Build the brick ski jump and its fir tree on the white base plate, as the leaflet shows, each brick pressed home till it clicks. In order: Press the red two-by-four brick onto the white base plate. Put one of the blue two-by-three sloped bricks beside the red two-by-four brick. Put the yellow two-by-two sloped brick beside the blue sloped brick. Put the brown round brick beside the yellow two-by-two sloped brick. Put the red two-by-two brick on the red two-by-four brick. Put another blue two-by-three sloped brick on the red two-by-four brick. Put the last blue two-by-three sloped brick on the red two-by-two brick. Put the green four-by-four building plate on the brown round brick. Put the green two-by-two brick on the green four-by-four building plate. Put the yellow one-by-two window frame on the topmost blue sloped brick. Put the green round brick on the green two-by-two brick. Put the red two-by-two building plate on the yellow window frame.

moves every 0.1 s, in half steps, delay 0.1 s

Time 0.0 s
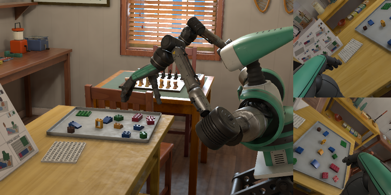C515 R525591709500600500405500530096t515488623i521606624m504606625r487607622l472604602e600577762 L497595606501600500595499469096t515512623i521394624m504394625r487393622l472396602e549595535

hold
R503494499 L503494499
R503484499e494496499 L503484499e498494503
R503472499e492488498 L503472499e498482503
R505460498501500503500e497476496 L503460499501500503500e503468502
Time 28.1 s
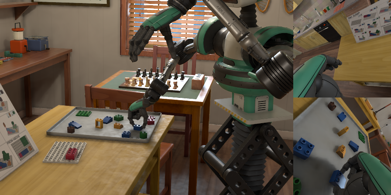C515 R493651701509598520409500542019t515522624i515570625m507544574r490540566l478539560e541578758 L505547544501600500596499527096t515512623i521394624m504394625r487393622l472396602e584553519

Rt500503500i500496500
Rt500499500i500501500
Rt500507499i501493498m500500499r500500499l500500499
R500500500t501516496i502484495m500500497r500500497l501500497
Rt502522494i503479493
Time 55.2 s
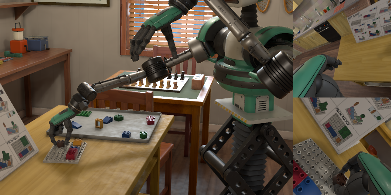C515 R418650644499600501402499480014t515527624i515566625m507545563r490544556l478541551e509588700 L505546544501600500596499527096t515512623i521394624m504394625r487393622l472396602e584553519

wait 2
R502518501t501517495i502483495
R502514501t500501500i500499500e499496502
R500510500t500499500i500501500
R500504500t501498500i501501500
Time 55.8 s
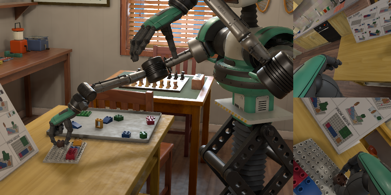C515 R418650644499600501402499479016t515526624i515568625m507545563r490544556l478541551e509588701 L505547544501600500596499527096t515512623i521394624m504394625r487393622l472396602e584553519

R502500501t501499500i501502500
R501496503i500501500
R501486503t500494500i500507500m500499503r500499502l500499501
R502474501t500493500i500509500m500499507r500496504l501498505
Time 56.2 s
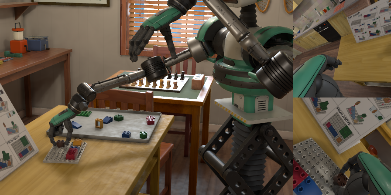C515 R418650644500600501402500479019t515524624i515569625m507545563r490544556l478541551e509588701 L505547544501600500596499527096t515512623i521394624m504394625r487393622l472396602e584553519

R502456501i500506500m499498507r500499504l501499504
R508446507500496500500m499500506r500498504
R532450529500486500500m500500504r500499506l501499504
R559462551500474500500m500500503
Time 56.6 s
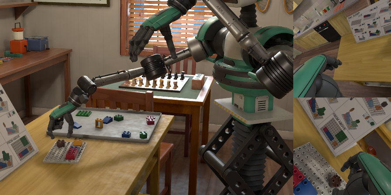C515 R419642645499600501402500478028t515517624i515577625m506543571r490541560l478540555e508586705 L504547544501600501596499527096t515512623i521394624m504394625r487393622l472396602e584553519

R574482564498466499500m500500502r500501503l500500504
R580496567498462499500r500500502e544490614
R580504567499460497500l500500501
R578504566501460498500
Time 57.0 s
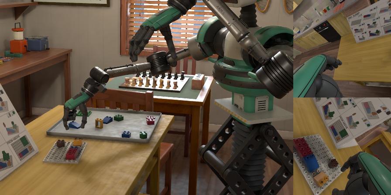C515 R433637657499600501409499458028t515517624i515577625m506544574r490540566l479539559e515585728 L505547544501600501596499527096t515512623i521394624m504394625r487393622l472396602e584553519

R576504565501460498500
R576504565499462497500
R576504565499462497500
R574506564498460499500
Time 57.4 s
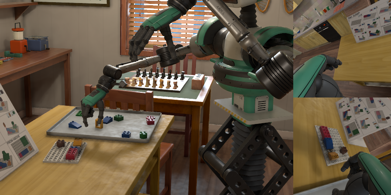C515 R449638671499600501425500434029t515517624i515577625m506544574r491540566l479539560e527579747 L504547544501600501596499527096t515512623i521394624m504394625r487393622l472396602e584553519

R574506564500460500500
R573504563501462498500
R573504563499462497500
R574504564499462497500
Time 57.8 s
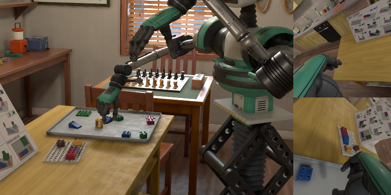C515 R465639684499600501447500415029t515517624i515577625m506544574r491540566l479539560e538569759 L505547544501600501596499527096t515512623i521394624m504394625r487393622l472396602e584553519

R574506564501462498500
R576506565501460498500
R576506565501460498500
R577506568501462498500
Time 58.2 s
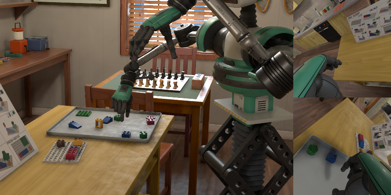C515 R481640698499600501472500404029t515517624i515577625m506544574r491540566l479539560e548557765 L505547544501600501596499527096t515512623i521394624m504394625r487393622l472396602e584553519

R579506569499462497500
R579506569499462497500
R572506565501464498500
R561508554500470500500
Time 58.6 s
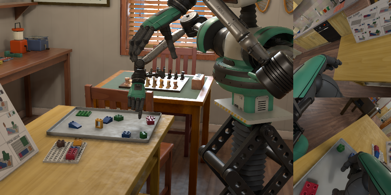C515 R497641712500600500500500400029t515517624i515577625m506544574r491540566l479539560e555545767 L505547544501600501596499527096t515512623i521394624m504394625r487393622l472396602e584553519

R541512537500480500500
R521516521501490498500
R507514508
hold
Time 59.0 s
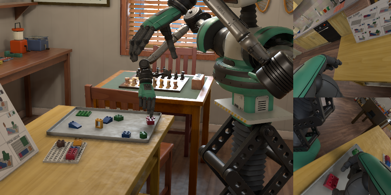C515 R507643720499600500515500401029t515517624i515577625m506544574r491540566l479539560e558541767 L505547544501600500596499527096t515512623i521394624m504394625r487393622l472396602e584553519

hold
hold
R503504502
R507510504500498500500
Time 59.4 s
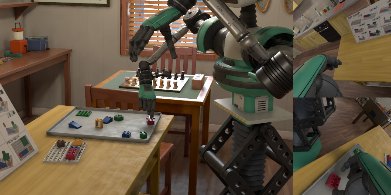C515 R507644720500600500515500401029t515517624i515577625m506544574r491540566l479539560e558542767 L505547544501600500596499527096t515512623i521394624m504394625r487393622l472396602e584553519

R505520503
R502526501t500503500i500498500
R502524501t500505500i500496500
R502516501i500496500
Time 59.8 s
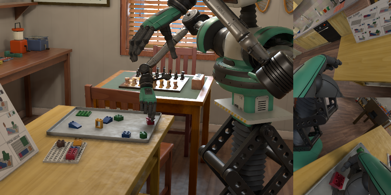C515 R508649721500600500516500401027t515518624i515576625m506544574r491540566l479539560e557544767 L505547544501600500596499527096t515512623i521394624m504394625r487393622l472396602e584553519

R500508500t500504500i500496500
Rt500504500i500496500
Ri500496500
Rt500504500i500496500
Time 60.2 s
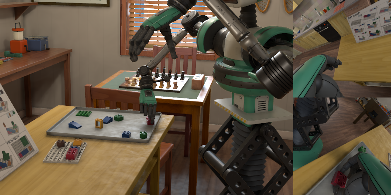C515 R508650721500600500516500401018t515524624i515570625m506544574r491540566l479539560e556545767 L505547544501600500596499527096t515512623i521394624m504394625r487393622l472396602e584553519

Rt500504500i500496500
Rt500499500i499500500
Rt500507498i500492498m500500499r500501499l500500499
Rt501516496i502484496m500500497r500500497l501500497
R500498500t501522493i503479493
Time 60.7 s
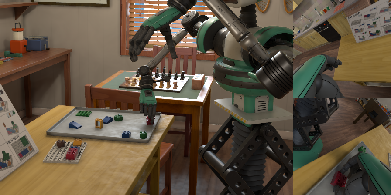C515 R508650721500600500516500401016t515525624i515569625m506544574r491540566l479539559e556545767 L505547544501600500596499527096t515512623i521394624m504394625r487393622l472396602e584553519

R501488498m500500497r500500497l501501497
R497476494500502500500t502522493i503479493m500500497r500500497
R485462478500510500500m500500497l500500498
R469456458500520500500m500500497r499500497l500500498
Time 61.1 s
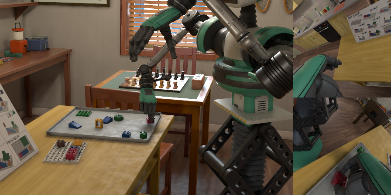C515 R508648720500600500516500401014t515527624i515567625m506544570r491540562l479540556e557543767 L504547544501600500596499527096t515512623i521394624m504394625r487393622l472396602e584553519

R453466435500528500500
R442482422499534502500m500500497r500501497l500501498
R440494419499538502500
R441496417497540501500m500500497r500501498l500501498
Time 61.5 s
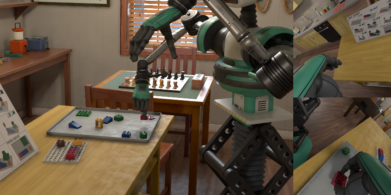C515 R499641708500600501497501400014t515527624i515567625m506544566r490540559l479540553e555545767 L505547544501600500596499527096t515512623i521394624m504394625r487393622l472396602e584553519

R443496418498540499500
R443496421500540500500
R445498422499540502500m500501499r500501499l500501499
R445496422499538502500
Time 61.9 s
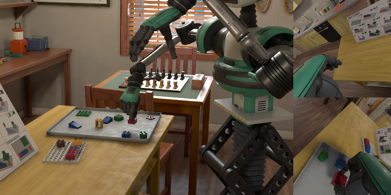C515 R487641691501600501469501405014t515527624i515567625m506544563r490541557l478541552e548557765 L505547544501600500596499527096t515512623i521394624m504394625r487393622l472396602e584553519

R446496424499538502500e456564469
R445498426501540503500r499502499
R445498426502540501500
R448500425500540500500
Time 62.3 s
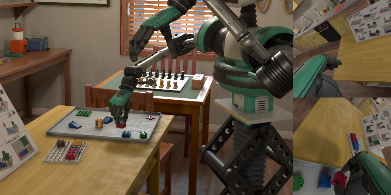C515 R475640675500600500443500418014t515527624i515567625m506545563r490542556l478542551e539571759 L504547544501600500596499527096t515512623i521394624m504394625r487393622l472396602e584553519

R448498425502540501500
R448498425502538501500
R448500425502538501500
R446500424502540501500
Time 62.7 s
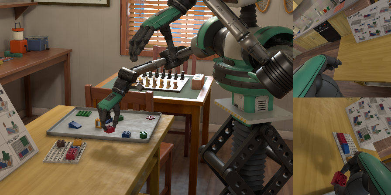C515 R464639658501600500422501437014t515527624i515567625m506545563r490543556l478542551e528585745 L505547544501600500596499527096t515512623i521394624m504394625r487393622l472396602e584553519

R446500424502540501500
R446500424502538501500
R445500422502538501500e456516393
R443500421502540501500e458504385
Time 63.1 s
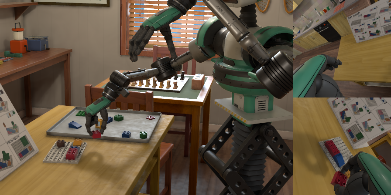C515 R452639642501600501408501461014t515527624i515567625m506545563r490543556l478542551e519594725 L504547544501600500596499527096t515512623i521394624m504394625r487393622l472396602e584553519

R443500418502540501500
R443498418502538501500
R449500426502532501500
R458504440502526501500
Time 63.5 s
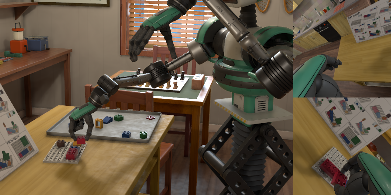C515 R440639625501600500401502489014t515527624i515567625m506545563r490543556l478542551e511593699 L504547544501600500596499527096t515512623i521394624m504394625r487393622l472396602e584553519

R475510463502518501500
R488516484
R497512498
R499506502
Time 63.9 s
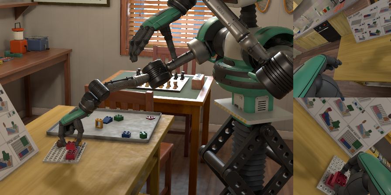C515 R433640616501600501400501503014t515527624i515567625m506545563r490543556l478542551e511589683 L504547544501600500596499527096t515512623i521394624m504394625r487393622l472396602e584553519

hold
Rt501521493
R500500500500502500500
R500504500
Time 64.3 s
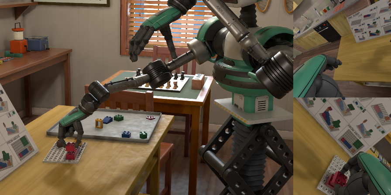C515 R433641616501600501400501502014t515527624i515567625m506545563r490543556l478542551e511589682 L505547544501600500596499527096t515512623i521394624m504394625r487393622l472396602e584553519

R500508500501500503500
R501512498501500503500
R501510498
R500508500
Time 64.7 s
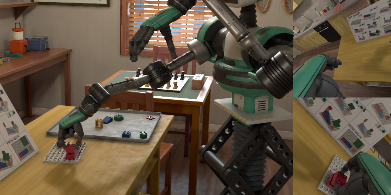C515 R433643615500600501400500503014t515527624i515567625m506545563r490543556l478542551e511590682 L505547544501600500596499527096t515512623i521394624m504394625r487393622l472396602e584553519

R500506500
hold
hold
R500506500t502525492i505475491
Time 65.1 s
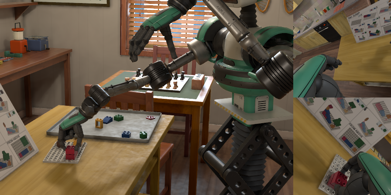C515 R433644615500600501400500503014t515527624i515567625m506545563r490543556l478542551e511590681 L505547544501600500596499527096t515512623i521394624m504394625r487393622l472396602e584553519

R500512500t503530489i506470488
R502516501t503531488i505469487
R501520503
R501524503501502498500t503531488
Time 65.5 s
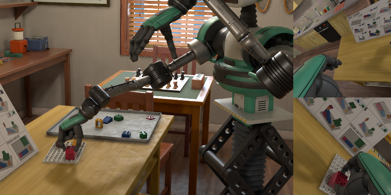C515 R433644615499600501400499503014t514527624i515567625m506545563r490543556l478542551e512590681 L505547544501600500596499527096t515512623i521394624m504394625r487393622l472396602e584553519

R501524503
R501524503
hold
hold
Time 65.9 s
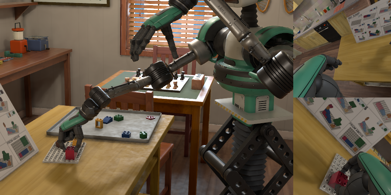C515 R433645615499600501400499504013t514528623i515567625m506545563r490543556l478542551e512590680 L505546544501600500596499527096t515512623i521394624m504394625r487393622l472396602e584553519

R501518503t502516495i503484495
R501514503t501500500i500499500
R501510503t500499500i500501500
R501504503t500499500i500501500
R501496503t500498500i500501500
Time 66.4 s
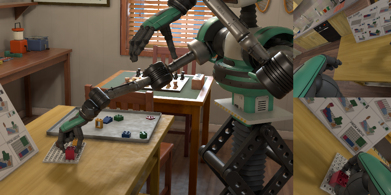C515 R433646615500600501400500504017t514526624i514570625m506545563r490543556l478542551e512590681 L504547544501600500596499527096t515512623i521394624m504394625r487393622l472396602e584553519

R502492501t500499500
R502484501t500492500i500506500m500499503r500499502l500499501
R500472500t501492500i501507500m500499506r501496503l501497503
R499458502m500500506r500499505l500499504
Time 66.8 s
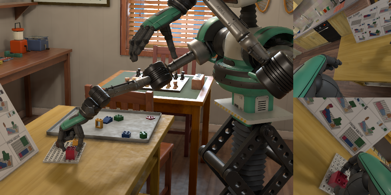C515 R433644616500600501400500504023t514521624i515574625m506544565r490542557l478541551e512590681 L505547544501600500596499527096t515512623i521394624m504394625r487393622l472396602e584553519

R500448504500496500500t501498501i500501501m500500506r500499503l500499503
R504448521502484501500m500500505r500501505l500501504e487492548
R509458542502474501500i500499500m500500504l501499504e491498575
R512476552502466501500r500501503
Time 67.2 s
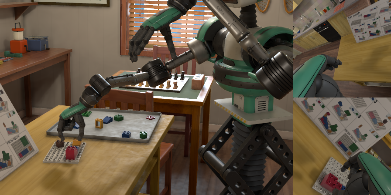C515 R434634618499600502400499497028t515517624i515577626m506544572r490541563l478540557e510589686 L505547544501600501596499527096t515512623i521394624m504394625r487393622l472396602e584553519

R513490555502462501500r500500502l501499502
R514498553502462501500m500500501
R512500552502464501500r500499501l500500501
R511500550502464501500r500499501
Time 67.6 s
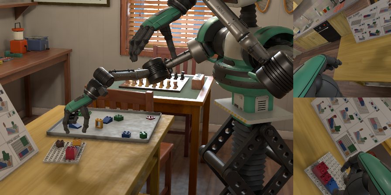C515 R436632630497600503405498470028t515517625i515576625m506544574r490541565l479539559e510590704 L504547544501600500596499527096t515512623i521394624m504394625r487393622l472396602e584553519

R513502551502462501500
R513502551502462501500
R512502552502464501500
R510500551502464501500
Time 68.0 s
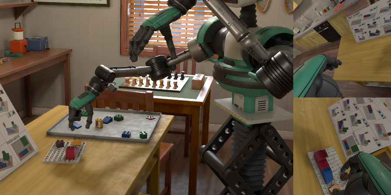C515 R439632641495600504416498445028t515517625i515576625m506544574r490540566l479539560e513590718 L505547544501600501596499527096t515512623i521394624m504394625r487393622l472396602e584553519

R512502552503462502500
R513502551503462502500
R513502551502462501500
R512502552502464501500
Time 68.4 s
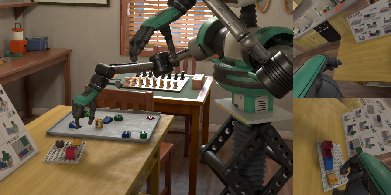C515 R441633652492600504435498424028t515517625i515576625m506544574r490540566l479539560e517587729 L505547544501600501596499527096t515512623i521394624m504394625r487393622l472396602e584553519

R511502554502464501500
R511502554502462501500
R512502552501462503500e513482530
R514502553501462503500
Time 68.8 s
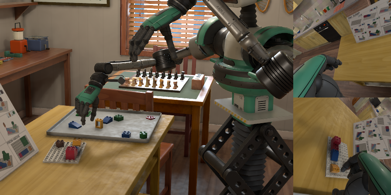C515 R444633663490599502458498409028t515517625i515576625m506544574r490540566l479539560e521584737 L505547544501600501596499527096t515512623i521394624m504394625r487393622l472396602e584553519

R513500555502462501500
R514502553502462501500
R512502552501462503500
R512502552501464503500
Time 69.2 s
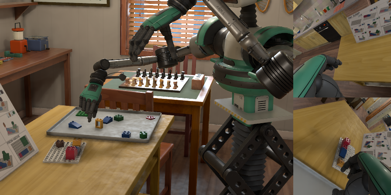C515 R447634675488599499488498401028t515517625i515576625m506544574r490540566l479539560e524582743 L505547544501600500596499527096t515512623i521394624m504394625r487393622l472396602e584553519

R513502555501464503500
R514502553501462503500
R512502552501462503500
R512502552501462503500
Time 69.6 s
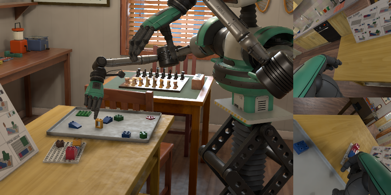C515 R449634685486599496512498401028t515517625i515576625m506544574r490540566l479539560e525581744 L505547544501600500596499527096t515512623i521394624m504394625r487393622l472396602e584553519

R513502551499462502500
R513502551500462500500
R513502551502464501500
R511502550501464503500
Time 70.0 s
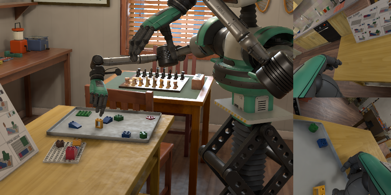C515 R451634696486599492538498408028t515517625i515576625m506544574r490540566l479539560e524580744 L505547544501600500596499527096t515512623i521394624m504394625r487393622l472396602e584553519

R513502551499462502500
R513502551499462502500
R510502551501462503500
R512502552501462503500
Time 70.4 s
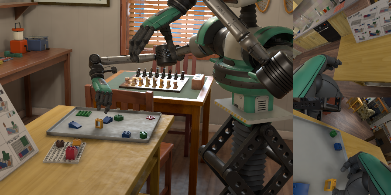C515 R454635707487598487562498422028t515517625i515576625m506544574r490540566l479539560e523579743 L505547544501600500596499527096t515512623i521394624m504394625r487393622l472396602e584553519

R512502552501464503500
R512510552501464503500
R511516550501464503500
R511526543499470502500
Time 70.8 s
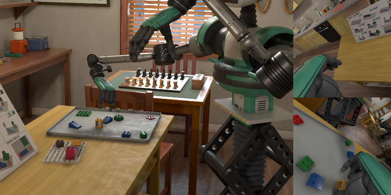C515 R456636718488598483581499441028t515517625i515576625m506544574r490540566l479539560e521578741 L505547544501600500596499527096t515512623i521394624m504394625r487393622l472396602e584553519

R508532532500480500500
R505534516502488501500
R502528505
R501516503
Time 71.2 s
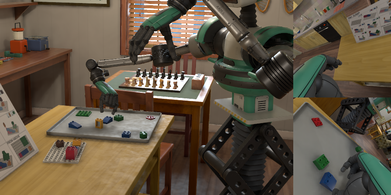C515 R457643724490598481588500453028t515517625i515576625m506544574r490540566l479539560e519579738 L504547544501600500596499527096t515512623i521394624m504394625r487393622l472396602e584553519

hold
hold
hold
R499504502
R496512503500498500500
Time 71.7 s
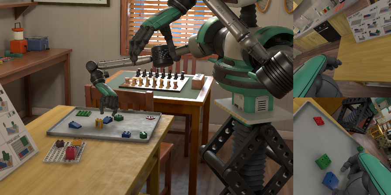C515 R457644724490598482588500453028t515517625i515576625m506544574r490540566l479539560e518580737 L505547544501600500596499527096t515512623i521394624m504394625r487393622l472396602e584553519

R496522503
R497528501t500503500i500497500
R499526502t500506500i500495500
R499518502
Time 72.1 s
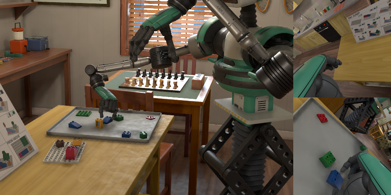C515 R457650725490598482589500454024t515520625i515574625m506544574r490540566l479539560e516581733 L504547544501600500596499527096t515512623i521394624m504394625r487393622l472396602e584553519

R500510500t500505500i500495500
Rt500505500i500495500
Rt500505500i500495500
Rt500502500i500498500
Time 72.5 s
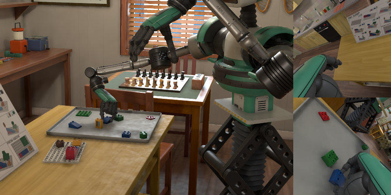C515 R457651725490598482589500454017t515524625i515569626m506544574r490540566l479539560e516581732 L505547544501600500596499527096t515512623i521394624m504394625r487393622l472396602e584553519

Rt501508498i501492498m500500499r500500499l500500499
Rt501516495i502484495m500500497r500500497l501500497
Rt502523493i503478493
Rm500500497r500500497l501501497
R500496500i503478493m500500497r500500497
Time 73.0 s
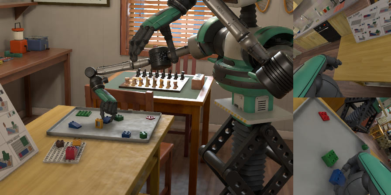C515 R457651725490598482589500454014t515526624i515567625m507544572r490540563l479539557e516581732 L504547544501600500596499527096t515512623i521394624m504394625r487393622l472396602e584553519

R500486500t502522493m500500497r500500497l500500498
R500474500m500500497r500500497l500500498
R500458500
R500446496498502499500m500500497r500501497l500501498e509480525
